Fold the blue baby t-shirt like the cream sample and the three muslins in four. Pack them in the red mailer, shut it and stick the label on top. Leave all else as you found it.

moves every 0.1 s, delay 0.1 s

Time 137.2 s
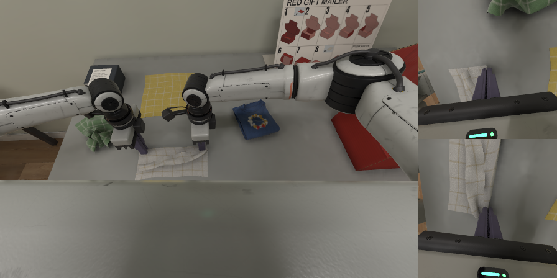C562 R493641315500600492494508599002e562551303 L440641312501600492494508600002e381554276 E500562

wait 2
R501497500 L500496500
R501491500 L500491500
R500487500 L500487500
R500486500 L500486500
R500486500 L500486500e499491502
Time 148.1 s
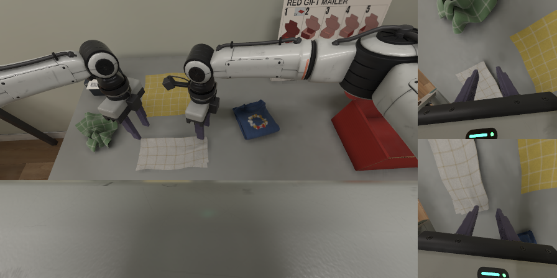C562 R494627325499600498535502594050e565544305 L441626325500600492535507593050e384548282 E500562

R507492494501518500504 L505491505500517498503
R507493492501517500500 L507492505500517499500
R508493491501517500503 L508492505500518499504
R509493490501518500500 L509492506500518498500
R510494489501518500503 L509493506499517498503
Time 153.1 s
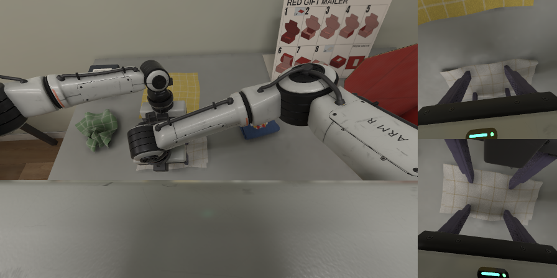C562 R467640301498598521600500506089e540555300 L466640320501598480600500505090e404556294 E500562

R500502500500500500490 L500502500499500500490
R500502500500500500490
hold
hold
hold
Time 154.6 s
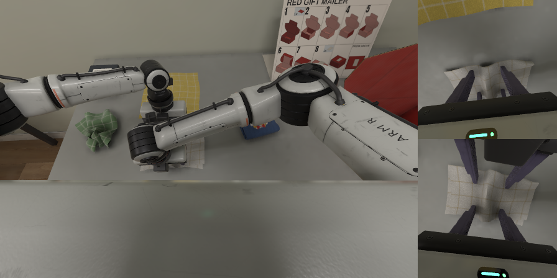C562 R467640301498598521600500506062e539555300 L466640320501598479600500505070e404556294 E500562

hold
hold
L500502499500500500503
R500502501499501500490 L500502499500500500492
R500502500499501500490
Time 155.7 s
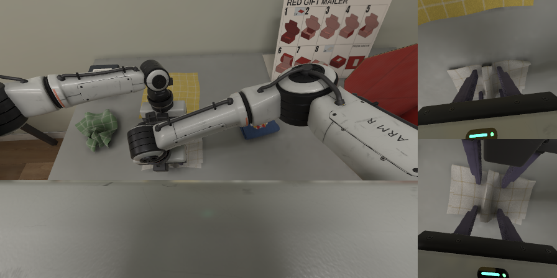C562 R467640301499598521600500506043e539555300 L466640320501598479600500505043e404556294 E500562

R501502500500500500503 L499502500500500500503
hold
R500502500499500500492 L499502500500500500490
R500502500499500499490
hold
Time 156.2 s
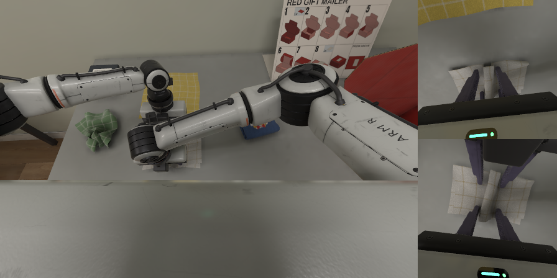C562 R467640301498598521600500506045e540555300 L466640320501598479600500505045e404556294 E500562

R501502500500500500500
hold
hold
R501502501500500500490 L500502500500499500490
R501502501500500500490 L500502500500499500490
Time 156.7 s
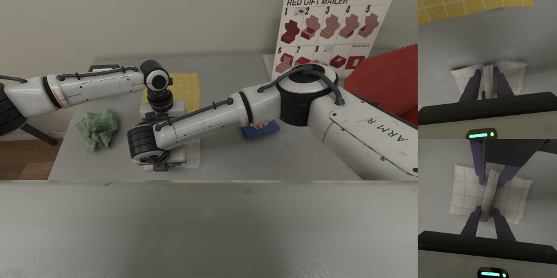C562 R467640301498598521600500506035e539555300 L466640320501598480600500505035e404556294 E500562

R501502500500500500490
Re498498500
hold
hold
R500502500500500500490 L500502499499500500490
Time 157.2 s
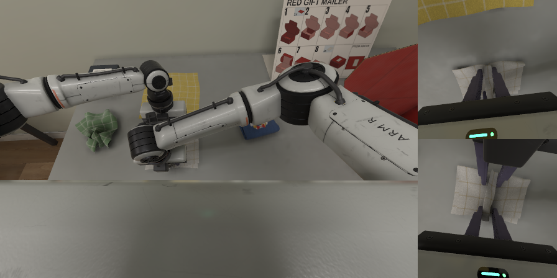C562 R467640301498598521600500506025e539554300 L466641320501598480600500506025e404556294 E500562

R500502500500500500490 L500502500499500500490
L499502500500500500490
hold
hold
hold
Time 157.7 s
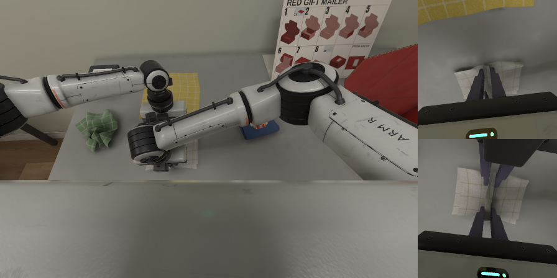C562 R467640301498598521600500506015e539554300 L466641320501598480600500506016e404556294 E500562

R501502500500500500492 L500502500500500500492
R501502500500500500492 L500502500500500500492
L500502500499500500503
R500502500499500499495 L499502500499500500495
R500502500499501499495
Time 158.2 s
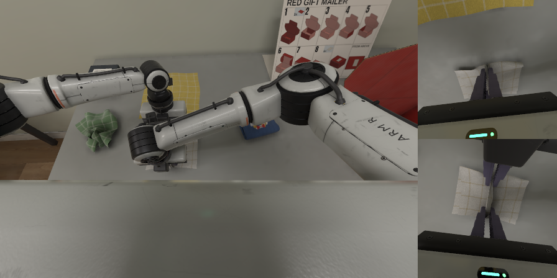C562 R467640301498598521600500506011e539554300 L466640320501598479600500506008e404557294 E500562

L499502500500500500495
R501502500500500500500 L499502500500500501495
hold
L499502500500500500500
hold
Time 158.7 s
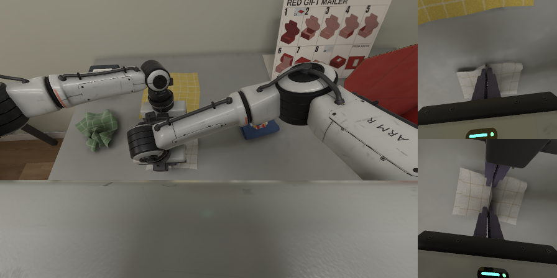C562 R467640301499598521600500506004e539554300 L466640320501598479600500505003e405557294 E500562

L499502500500500500490
hold
hold
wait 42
R501498500 L499498500
R501494499 L499493500
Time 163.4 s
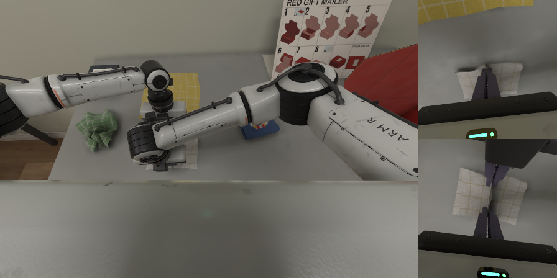C562 R467640301499598521600500506004e539554300 L466640320501598479600500505003e404556294 E500562

R500490499 L500489501
R500487499 L500487500
R500486500 L500486500
R500485500 L500484501
R501481499500500499500 L501481500500500499500
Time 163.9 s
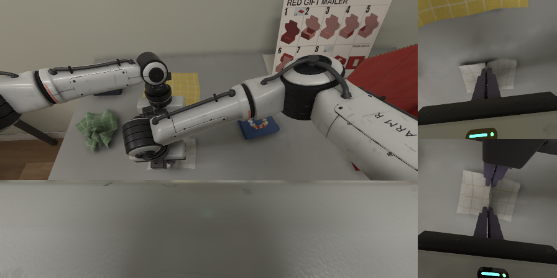C562 R467634301499598521600500505004e540552301 L466634320501598479600500505003e403554294 E500562

R502478499500500498500 L502478499500500498500
R504474499500500498500e500482504 L504474499500500498500
R505471498500500498500 L506471499500500498500
R508471498500500497500 L508471499500500498500e497486502
R509474497500500497500 L509474498500500498500e500488503
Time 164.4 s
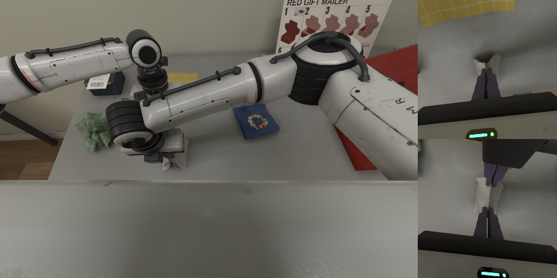C562 R470619300502598521600496505004e541542303 L469619319505598480600496506003e401547295 E500562

R510480497500500497500 L510480498500500498500e502492503
R511487497500500497500 L512486498500500497500e503494503
R514494497500500497500 L515493497500500497500e505499503
R519499497500500497500 L519499497500500497500
R526501496500500497500 L525501497500500497500
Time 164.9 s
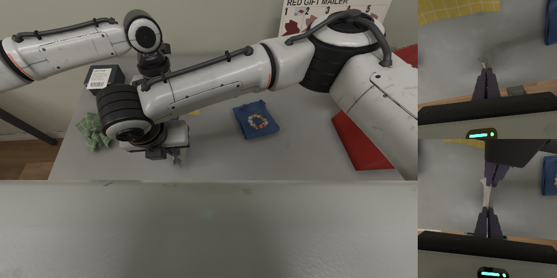C562 R476612299507597522600492506004e543539304 L475612318509598480600492506003e402545296 E500562

R532501496500500497500 L531501496500500497500
R537501495499500496500 L537502495500500497500
R541502495499501496500 L541502495500500496500
R545502495500500497500 L545502495501500496500
R548502494500500497500e536494500 L547502495501500497500e534501510
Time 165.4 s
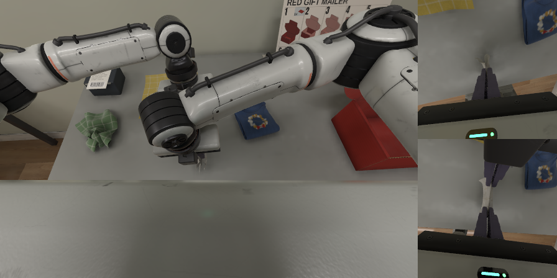C562 R495613296512597522599486505004e556538305 L494613315515597479599486506003e413548300 E500562

R549502494500500496500 L549502495501500497500
R548502495500500496500 L548501496501500496500
R547502495500500496500 L547502496500500496500
R546502495499501496500 L546502495500500496500
R543502495499501496500 L543502495501500496500
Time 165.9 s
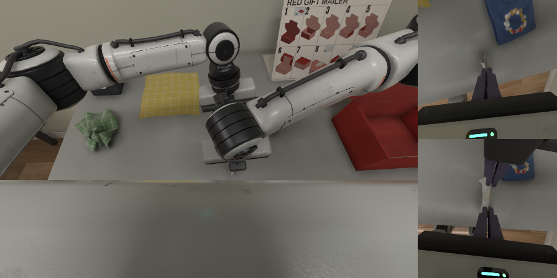C562 R524614293518596522598480505004e581536302 L523614312520596479598480505003e437551304 E500562

R538502495500500496500 L538502496
R532502496500500496500e523495491 L532502497501500497500
R527502497500500496500e518493493 L527502498501500496500
R519501498500500496500e511497495 L519501499501500496500e510500499
R512501499500500497500e504501497 L511501499500500497500
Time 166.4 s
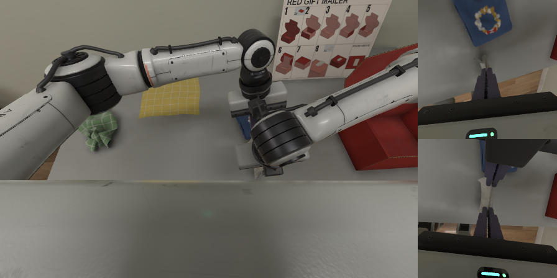C562 R539614291523595522597475506004e593533298 L538615310525595480597475505003e448551303 E500562

R505501499500500498500 L505500500
L501501500500500499500
hold
hold
hold
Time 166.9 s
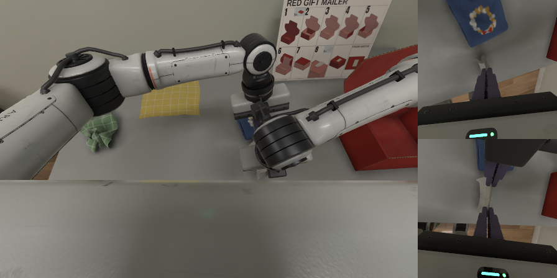C562 R541616291526594523596473506004e594535298 L540616310528594480596473505003e449552303 E500562

hold
hold
hold
hold
hold
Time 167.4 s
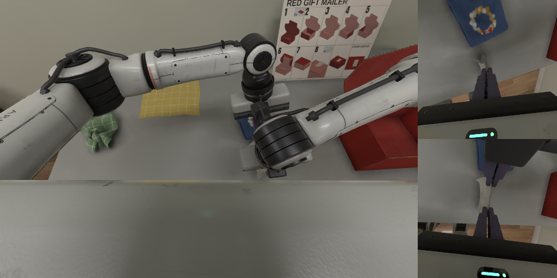C562 R541616291526594523596473505004e594535298 L540616310527594480596473505003e449552303 E500562

hold
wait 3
R501501500 L500501500
hold
R500502499 L500502500
R497503499500500499500 L498503500500500498500
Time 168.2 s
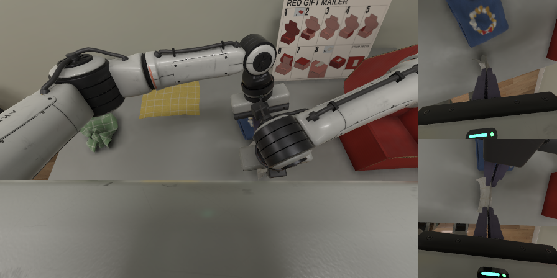C562 R542616291526594523596473506004e594535297 L540616310527594480596473505003e449552303 E500562

R494504499500500497500 L495504500500500497500
R490505500500500497500 L491505500501499497500
R488506500500500497500 L487506500501500497500
R487507499500500497500 L486508499500500497500
R486508499500500497500 L486508499499500497500
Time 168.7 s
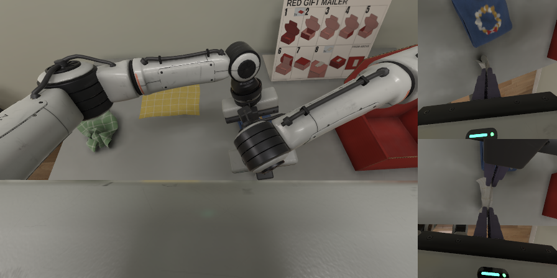C562 R537619291530593523595468506004e586537301 L536619310532593481595468505003e443555303 E500562

R486509499500500496500e471507507 L486509500500500496500
R485510499500500495500e467501508 L486510500500500495500
R485511499501500495500e464497507 L485511499500500494500
R485512499501500495500e465502504 L485512499501500494500
R485512499500500495500e469509501 L485513499501500495500
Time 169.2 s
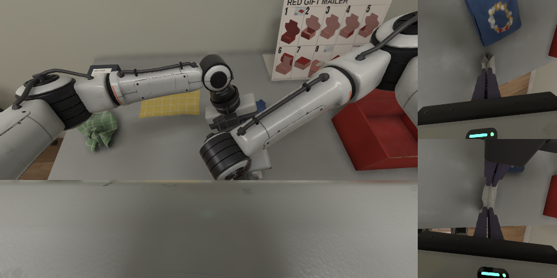C562 R529624290538589524591460505004e570539305 L528624309540590481591460505003e430560300 E500562

R485512499500500495500e473511500 L485512499500500495500
R485512499500500495500 L485512499500500495500
R485512499500500495500 L485512499500500495500
R486511499500500495500 L486511500500500494500
R486511499501500496500 L486510500500500494500
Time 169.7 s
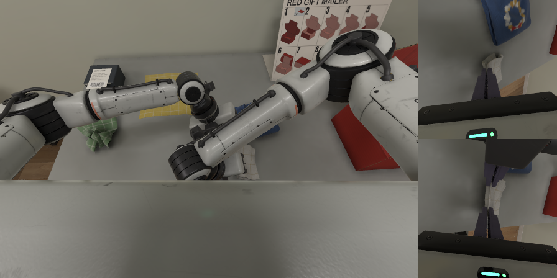C562 R521631290547585523587450505004e554545305 L520631309549585482587451505003e418566295 E500562

R486511499501500496500 L486511499500500495500
R486510499500500495500 L486510499501500495500
R486510499500500495500 L486510499501500495500
R487509499500500496500 L487510499500500495500
R492506499500499497500 L492506500
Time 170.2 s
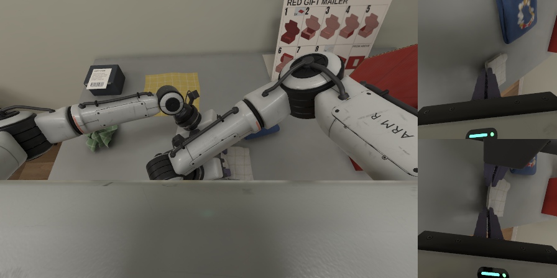C562 R513636290555580524582443504004e541551301 L512636309557580483582443504003e408570289 E500562

L497502500500500499500
hold
R500500500
hold
R499499500500500501505 L500500501500500501515
R498498500500500503500 L498499501500500503506
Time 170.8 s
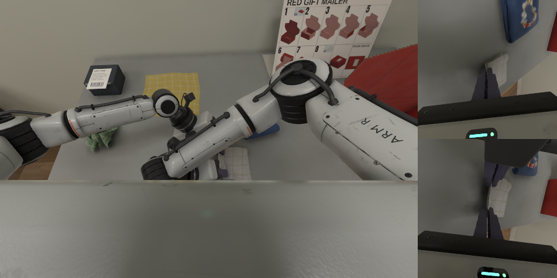C562 R512637289556579524581441505004e537553300 L511637308558579482581442504003e406571287 E500562

R497498500500500505513 L497498500500500505514
R496498499500501506500 L496497500500500506500
R494498499499500507518 L495497500500500506523
R494498500499500507500 L493498499499500506500
R493499500500500506500 L493499499499500506524
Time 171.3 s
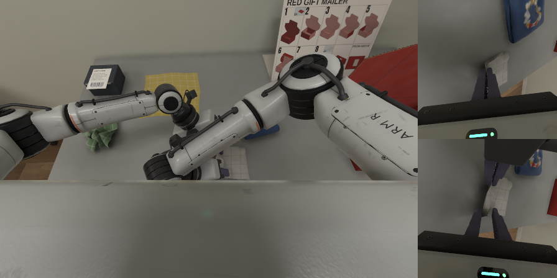C562 R510636289549584524586449505026e541551301 L509636309551584482586449505003e407569289 E500562

R492501500500500507500 L492501499499500507500
R490501500500500508503 L491501499500500508500
R489501499499500508500 L489501499500501508500
R488501499499500507500e504497502 L488501499499501508503e504490507
R486502499499500508500 L487502500499500508500
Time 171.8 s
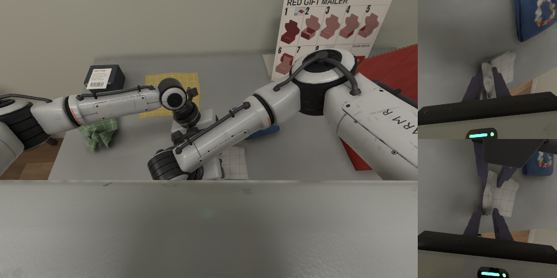C562 R505636289537590523592461505029e545550302 L504636308539590482592461505027e409566292 E500562

R487501499500500508503 L487502499499500508500
R489501499500500508500 L488501499499500509500
R490500500499500508503 L490499499500500508505
R492497500499500507500 L492496500500500507500
R493493500499500507500 L492493501500500507500
